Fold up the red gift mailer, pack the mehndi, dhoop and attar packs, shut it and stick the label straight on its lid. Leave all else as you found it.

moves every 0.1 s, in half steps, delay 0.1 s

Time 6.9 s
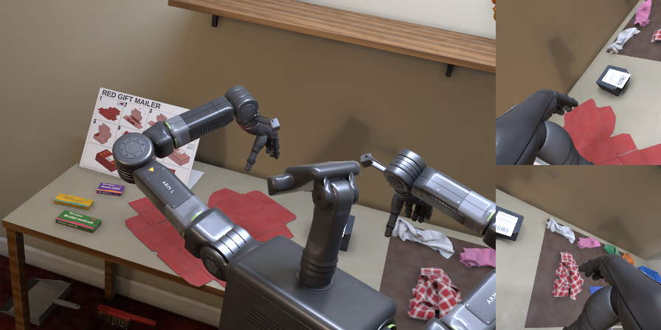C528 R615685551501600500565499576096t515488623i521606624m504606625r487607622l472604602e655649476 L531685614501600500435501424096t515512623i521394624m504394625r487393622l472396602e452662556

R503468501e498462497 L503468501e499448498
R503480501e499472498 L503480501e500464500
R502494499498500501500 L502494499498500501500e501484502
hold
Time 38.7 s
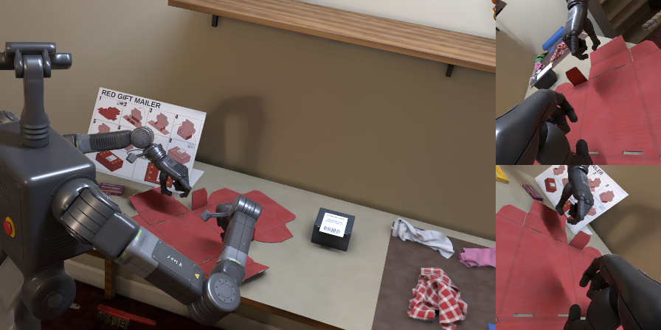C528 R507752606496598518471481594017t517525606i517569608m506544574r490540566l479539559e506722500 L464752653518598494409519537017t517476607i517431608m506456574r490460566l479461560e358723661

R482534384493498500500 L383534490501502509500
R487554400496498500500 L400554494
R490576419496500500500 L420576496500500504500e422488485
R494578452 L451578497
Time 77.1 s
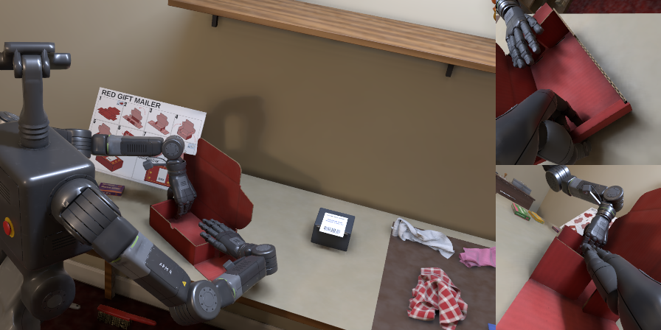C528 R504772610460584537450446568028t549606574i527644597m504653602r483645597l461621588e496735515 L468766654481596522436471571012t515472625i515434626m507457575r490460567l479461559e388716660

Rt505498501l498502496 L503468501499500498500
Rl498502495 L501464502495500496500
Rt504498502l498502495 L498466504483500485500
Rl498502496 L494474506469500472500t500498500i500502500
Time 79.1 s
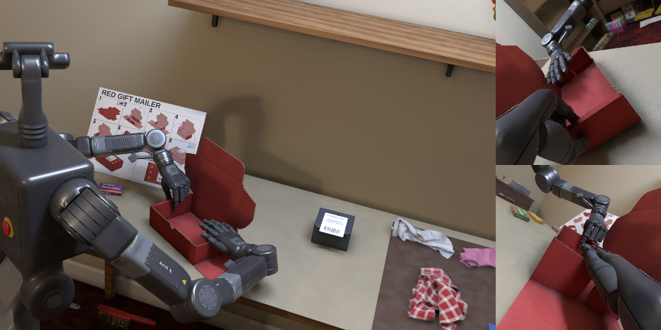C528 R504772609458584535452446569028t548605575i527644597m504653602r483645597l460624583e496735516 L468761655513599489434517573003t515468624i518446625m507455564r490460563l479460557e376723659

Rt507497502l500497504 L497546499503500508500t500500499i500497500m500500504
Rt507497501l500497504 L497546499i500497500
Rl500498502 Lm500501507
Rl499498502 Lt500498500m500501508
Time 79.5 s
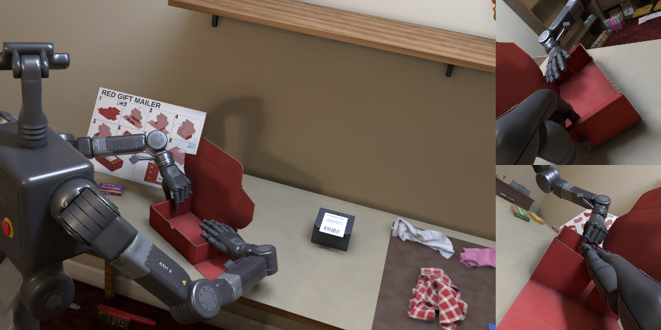C528 R504772609458584536451446569028t547606574i527644597m504653602r483645597l461622585e496735516 L469762654513599491434515574008t516471624i518442625m507455561r490460563l479461557e376723659

Rl499498502 L494542501t500497500m500501510
L494540501m499501511
Rt507497502 Lm499501512
Lt500496499m499501513
Lm500501513
Lm500500514
Lt500498499i500498500m500500514
R492524498 L496536500496502505500t500503500i498491500m499500515r500500501l500500502
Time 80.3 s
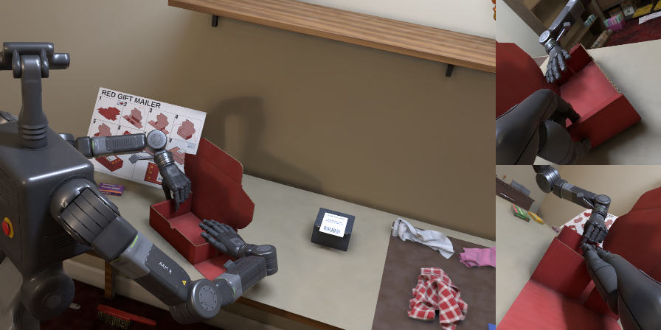C528 R504772609458584536451446569028t548606574i527644597m504653602r483645597l461622585e496735516 L468762655513599491434515573006t516470624i518442625m507456564r490460564l479461557e376723659

R489520502 L496526500494502501500t500505500m498497522r500500502
R487512506t507497501l499499503 L497524499t500506501i498494501m498496522
R485504510e502498496 L499528498496500505500t499503500i498498500l500500501
R490480506497500499500l499500501 Lt500499500m499494517
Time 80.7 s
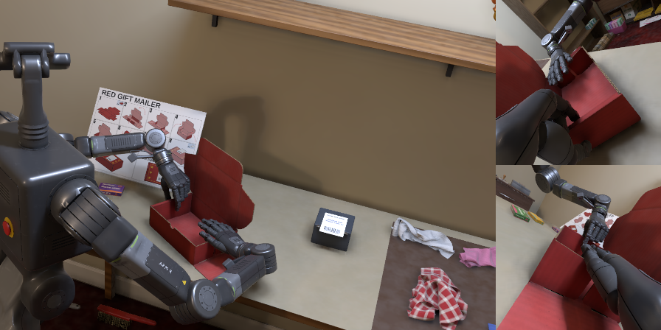C528 R502772610458584535451447569029t550605575i527644597m504653602r483645597l460622586e496735516 L468760655514598488435518573014t515475624i516433626m506459572r490460565l479461559e375723660

R499448498496502498500t503499500l500499501 Lt500498500m499493517
R515420486493508493500t501501500l500502498 Lm499492517
R530410472488516484500t501501499l501501498 Lm500492516
R539410461483522480500
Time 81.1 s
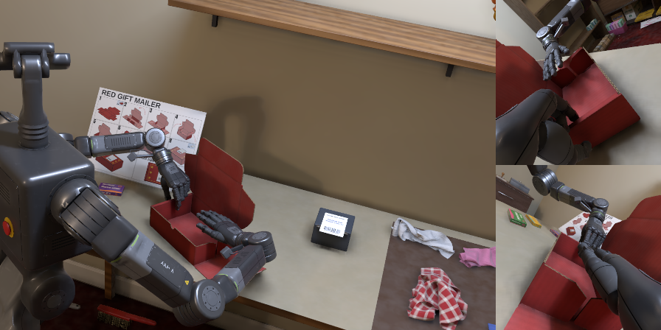C528 R503759609463587532452452574030t555604575i527644597m504653602r483645597l459622586e501730508 L468760655515598488434519573013t515473624i515433625m505459574r490460566l479461559e375723660

R543412459483522480500
R543416459483522480500t501500500 Lm499495512
R544416461482522478500 Lm499494512
R535430466484520482500t501500500
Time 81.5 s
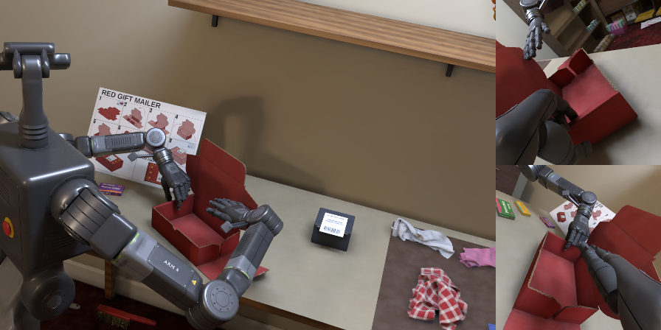C528 R512740599483595525459470586030t556604574i527644597m504653602r483645597l460622585e508717497 L468760655515598487435519573014t515473624i515433625m506456577r490460566l479461559e375723660

R526454477490514487500t499500500e518456479 Lm499495511
R514478489493508493500t499500500 Lm499495510
R508494497t499500500
R503504501 Lm499496509
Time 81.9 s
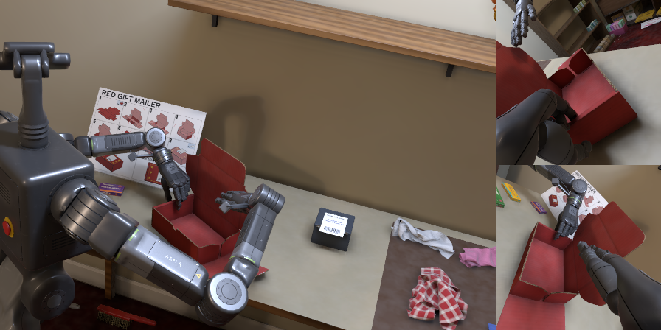C528 R517731595493598519465479591030t556604574i527644597m504653602r483645597l460622585e511711494 L468760655515598487435519573014t515473624i515433625m507455577r490460566l479461559e375723660

hold
Lm499497509
Lm499498509
R502504503 Lm499499508
R505506504
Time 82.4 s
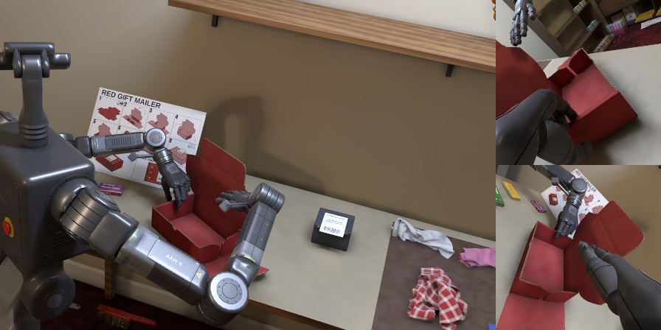C528 R517731595493598519465479591030t555604574i527644597m504653602r483645597l460622585e511711494 L468760655515598487435519573014t515473624i515433625m506455575r490460566l479461559e375723659

Lm499499508
Lm499500508
Lm500500507
Lm500500507
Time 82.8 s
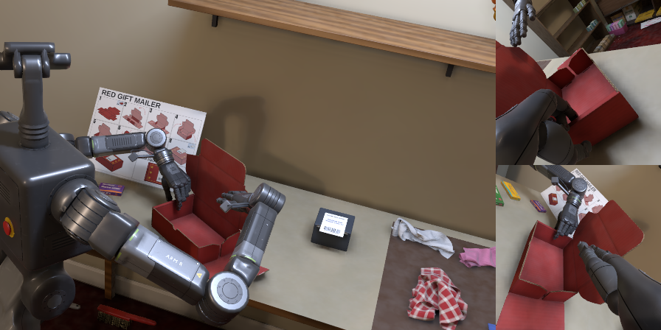C528 R518731595493598519465479591030t555604574i527644597m504653602r483645597l460622585e511711494 L469760655515598487435519573013t515473624i515434625m505456574r490460566l479461559e375723659

Rt501500500i500501498 Lm500501507
Rt514488507i497495506m499488511r500496504 L494534499
Rt523462524i493482516m499444524r501469520l501489510
Rt508433541i490470522m500404500r504420515l507452519
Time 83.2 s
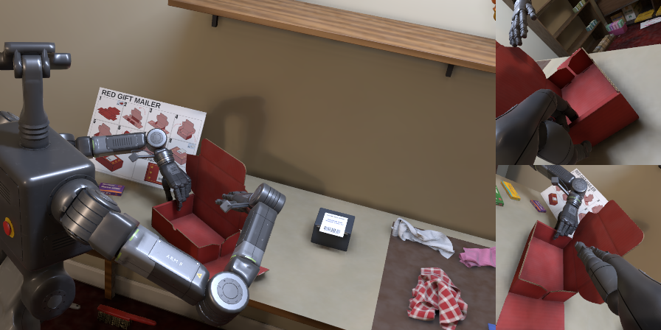C528 R518731595493598519465479591028t570591583i523636606m504632618r483635606l460620588e511711494 L469760655514598488435519573013t515473624i515434625m506458573r490460566l479461559e376723659

Rt470413543i492470518m502412464r507405474l516423495
Rt444425527m503453450r506435447l516435465 Lm500500508
Rt451452507l519472461
Rt473476497l506496478
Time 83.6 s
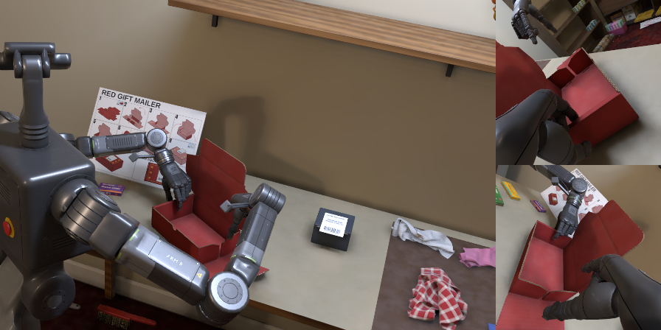C528 R518731595493598519465479591062t527498626i515606623m506544577r490540570l478539568e511711494 L469760654514598488435519573013t515473624i515434625m506458573r490460566l479461559e376723659

Rt489490497r500501497l500500494 Lm500499508
R505506497498502501500t495503500i500496501r500500499l500500496
R515518479495512503500t498508501i500491502
R529534456491526508500t499508501i499488501
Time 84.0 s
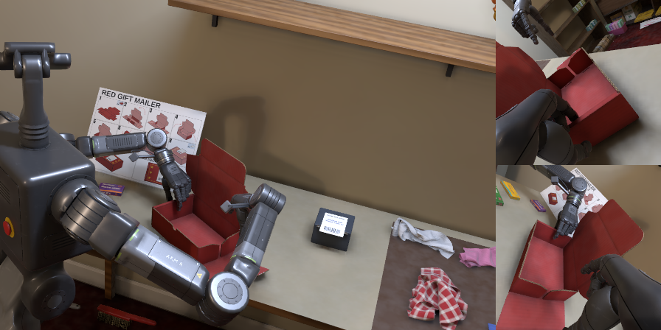C528 R519732593493598518468480593063t515494624i516601625m506544575r490540566l478539560e510711493 L469760655514598488435519573013t515473624i515434625m506458573r490460566l479461559e376723659

R545554429484542512500t500505500i500493500
R556564413481552514500t500504500i500495500l501500500
R561568405479556515500t500504500i500497500
R555574414480558517500t500506501i500492501m500500499
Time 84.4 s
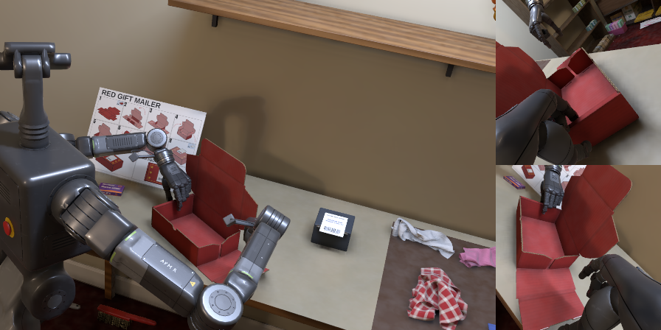C528 R530744575487599509504491600052t515501625i515592625m506544575r490540566l479539560e506708477 L469760654514598488435519573013t515473624i515434625m506458573r490460566l479461559e376723659

R534594441489564524500t499500500i500499500
R510606470499564529500t500504500i500496500
R488598500508554532500t500500499i500503499
R476574522515540535500t500501500i500501500 Lm500498508
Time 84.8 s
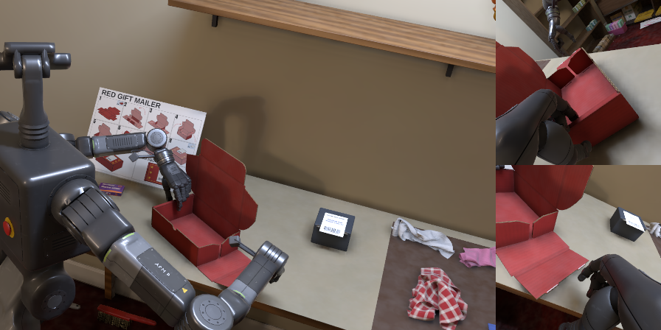C528 R532764567472595516547499588046t515505625i515588625m506544574r490540566l479539560e501709469 L469760654514598488435519573013t515473624i515434625m506458573r490460566l479461559e376723659

R474542530518520533500t500501500i500501500
R478516533519506531500t500503500i500497500
R483500534515498524500t500507500i500491500l500500499
R480490536511492514500t501520499i502480499m500500497r500501498l500500498 Lm499499508
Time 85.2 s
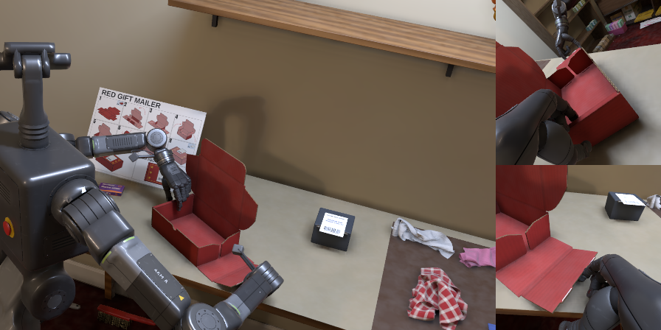C528 R527768574454583531555500584042t515507625i514585625m506544574r490540566l479539560e499716472 L469760654514598488435519573013t515473624i515433625m507457573r490460566l479461559e376723659

R485470533507478496500t502534494i504467494r500500497l501500497e511502521
R489452528504464481500t500499500i500503500m501500500r500500499l501500499
R491446527508454467500t499485501i498519501m500500502r500500502l500500502
R487450532514450458500t499488502i498518502r500500502l500500502
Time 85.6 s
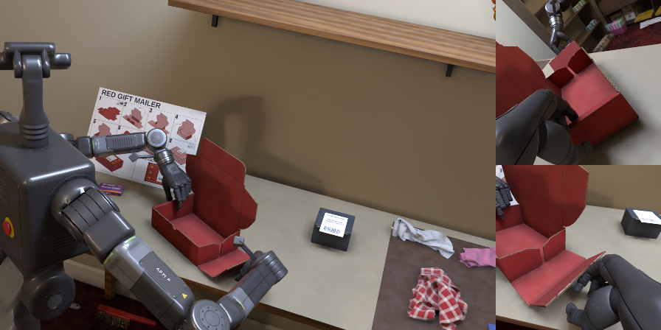C528 R524759579457587525534490594027t516518624i515576625m506544573r490540564l479539558e502716477 L469760655514598488435519573013t515473624i515433625m506457573r490460566l479461559e376723659

R483452537525448454500t499493500i499513500m500500502r500500502
R479458542532448457500t500498500i500507500m500500501
R473470547539450464500
R472480553545452474500i500501500
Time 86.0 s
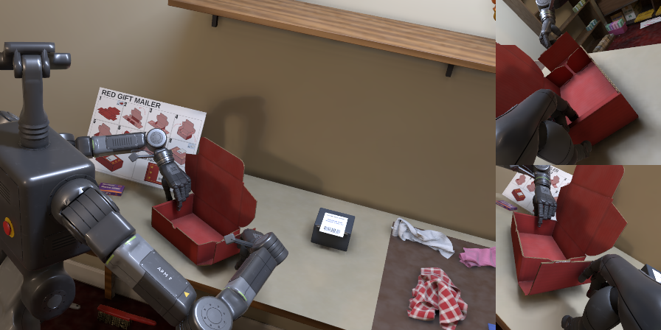C528 R521750588475591532492465593038t515512624i514587625m506544574r490540566l479539559e502720483 L469760655514598488435519573013t515473624i515433625m506457573r490460566l479461559e376723659

R468490558549452484500i501500500
R467500561546454490500i501499500
R468512562539458499500i501499500 Lm499498509
R467522561528462504500t500501500i501497500
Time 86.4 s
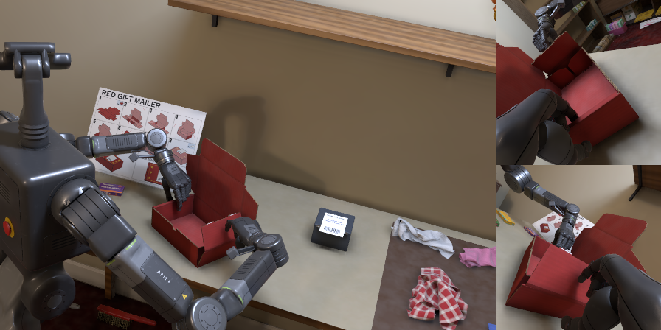C528 R513749602465578553459437566037t515512624i515585625m506544574r490540566l479539559e499731498 L469760655514598488435519573013t515473624i515433625m506457573r490460566l479461559e376723659

R469526552510472501500t500506499i501493500
R472528541494480494500t501517498i502482499m500500497r500500497l500501498
R479530530485490488500t502532492i503469493l501500497
R485534521482496486500t499497501i499500501m500499500r500500499l501500500
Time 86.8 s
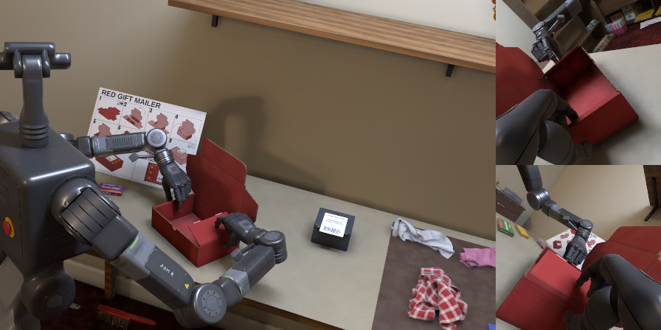C528 R508753609463581545448442562012t516528622i517566623m506544572r490540564l479539557e499732511 L469760655514598488435519573013t515473624i515433625m506457574r490460566l479461559e376723659

R492532514485498488500t499488502i499509501m500500502r500500502l500500502 Lm500499508
R492534514491498494500t498485503i498514502l500500502
R498532508t499491501i499507501
R501526502i499503500m500500501e500500500
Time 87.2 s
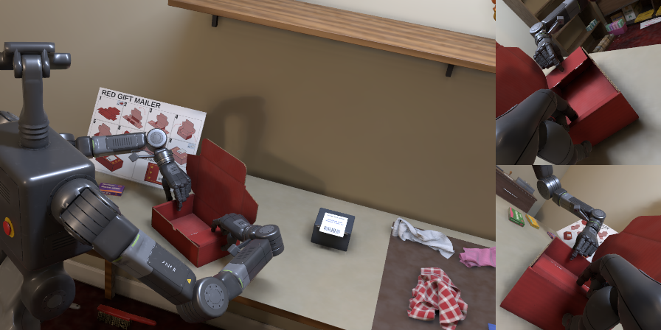C528 R507758611466585541445447564034t514513625i515581626m506544573r490540566l479539559e500731514 L469760655514598488435519573013t515473624i515433625m506457574r490460566l479461559e376723659

R502520499t500498500 Lm500499508
Rt501508499i501496499
Rt501512499i501492500m500499500r500500499l500500499
Rt501511499r500500498
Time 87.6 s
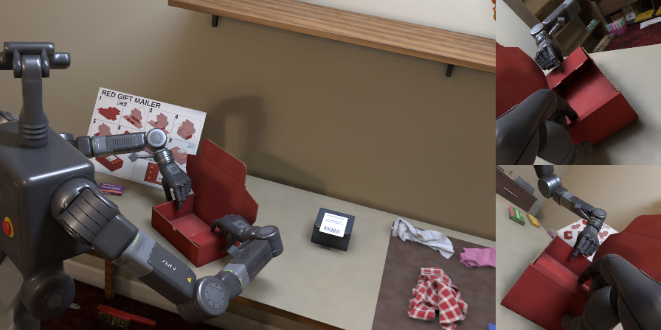C528 R507758611466585541444447564032t515515625i515580625m506545571r490540565l479539559e500731514 L469760655514598488435519573013t515473624i515433625m506457574r490460566l479461559e376723659

Ri501493500m500499500l500500498
Rm500499500
Ri501496499r500501499
Rm500499500r500501499
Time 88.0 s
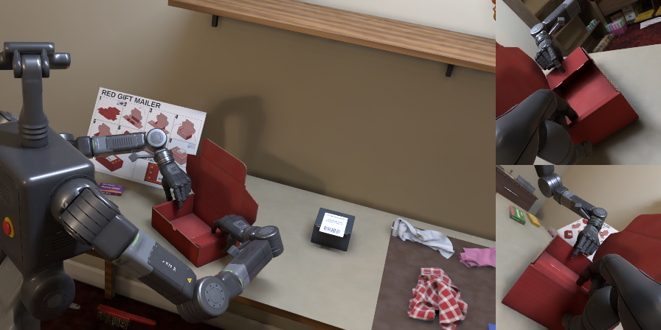C528 R507758611466585541444447564031t515516625i515577625m506545570r490540563l479539557e500731513 L469760655514598488435519573013t515473624i515433625m506457574r490460566l479461559e376723659

Rt501509499l500501499
R501512502i500497500r500500499 Lm500500508
R500508500
R500506500498500501500
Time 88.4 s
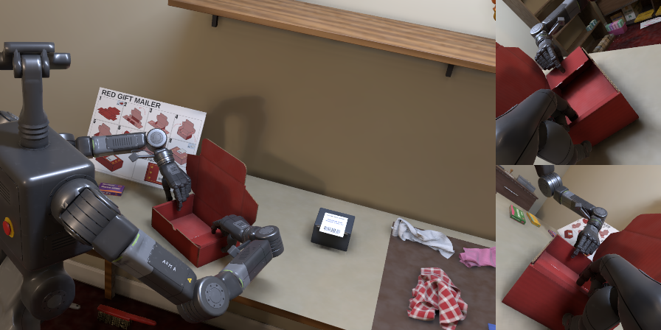C528 R507758611467585540444448564031t515516624i515578625m506545570r490541562l478540556e500731513 L469760655514598488435519573013t515473624i515433625m507457573r490460566l479461559e376723659

R501506502497500499500
R501506502493500497500
R502506499492502495500 Lm499499508
R503504498491502494500t501510499i501495500
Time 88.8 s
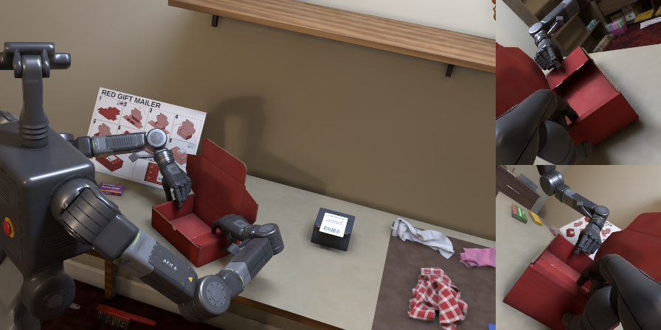C528 R507758611469587537443451566029t515517624i515578625m506545570r490541562l478540556e501730513 L469760655514598488435519573013t515473624i515433625m507457573r490460566l479461559e376723659

R502504499490500492500i501494500
R502504499490500492500t501508499i501493499
R502502499489500490500t501508499
R502502499486500490500i500493499
